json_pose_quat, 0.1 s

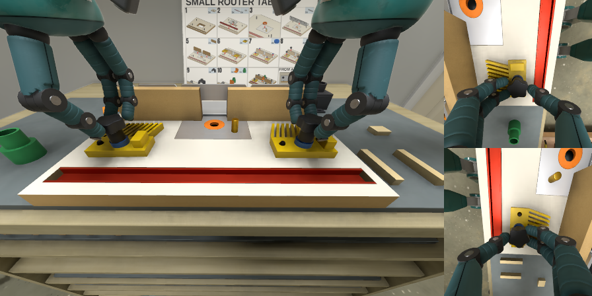R 363 -120 88, 0 0 -100, 99 10 0, 24, tips 0 -21 145, 12 20 146, -12 21 146. L 366 150 90, 0 0 -100, -100 5 0, 29, tips 0 24 145, 12 -24 147, -12 -20 146. Base. Head 0 38. Camera 189 0 178, 79 0 -62, 0 -100 0
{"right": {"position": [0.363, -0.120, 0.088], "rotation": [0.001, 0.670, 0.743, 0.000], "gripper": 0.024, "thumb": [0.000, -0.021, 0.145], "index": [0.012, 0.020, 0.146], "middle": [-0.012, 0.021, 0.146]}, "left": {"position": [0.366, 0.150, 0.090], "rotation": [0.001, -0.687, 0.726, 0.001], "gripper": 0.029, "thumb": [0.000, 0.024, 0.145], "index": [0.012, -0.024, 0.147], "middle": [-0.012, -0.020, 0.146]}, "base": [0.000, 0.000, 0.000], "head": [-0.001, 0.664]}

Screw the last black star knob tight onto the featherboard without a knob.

{"right": {"rotation": [0.001, 0.839, 0.544, -0.001], "gripper": 0.010, "thumb": [0.000, -0.002, 0.137], "index": [0.012, 0.006, 0.141], "middle": [-0.012, 0.005, 0.141]}, "left": {"position": [0.368, 0.151, 0.110], "rotation": [0.001, -0.694, 0.720, 0.001], "gripper": 0.028, "thumb": [0.000, 0.023, 0.145], "middle": [-0.012, -0.020, 0.145]}}
